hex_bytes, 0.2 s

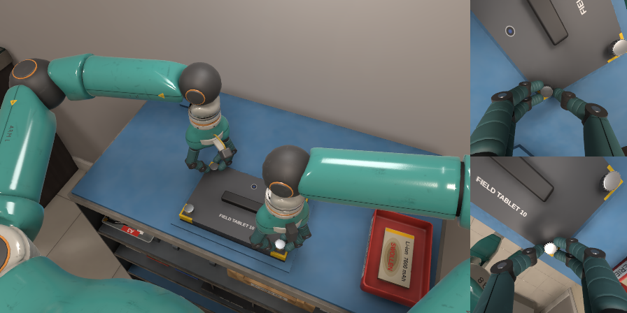R 60 646 291, 0 100 0, 96 0 29, 14, tips 0 -15 145, 12 16 147, -12 16 146. L -73 646 478, 0 100 1, -88 1 -48, 14, tips 0 15 145, 12 -16 147, -12 -15 146. Base. Camera 700, -3 79 61, 100 4 0

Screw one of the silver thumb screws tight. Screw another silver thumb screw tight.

7EB8037FD7FA803270D358007D27FF80083680380082D8008168037FE7FA7F728ED3C8008138018007DA8018007CD804800800800
